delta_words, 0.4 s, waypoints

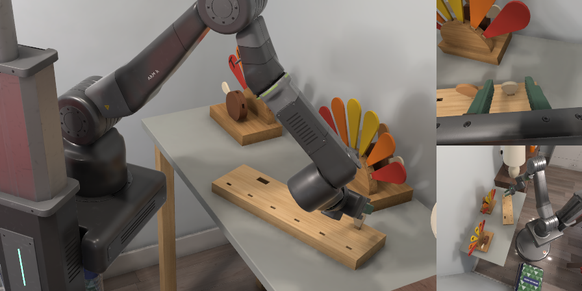R 311 828 1169, 56 58 59, 73 0 -69, 47. Base. Camera 934, 1 51 86, 100 -1 0

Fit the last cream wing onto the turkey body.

R right 12 down 39 away 14 tipaway 0
